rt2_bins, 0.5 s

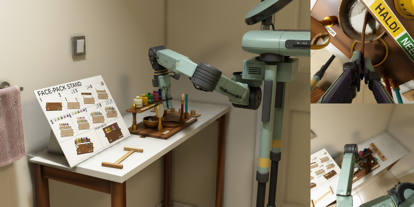R 562 134 912, -18 -3 -98, 69 -71 -10, 4. Base. Camera -208 1742 1324, 45 -87 -22, -89 -46 0

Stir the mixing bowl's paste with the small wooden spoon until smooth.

0 140 134 138 91 148 172 255 128 128 128
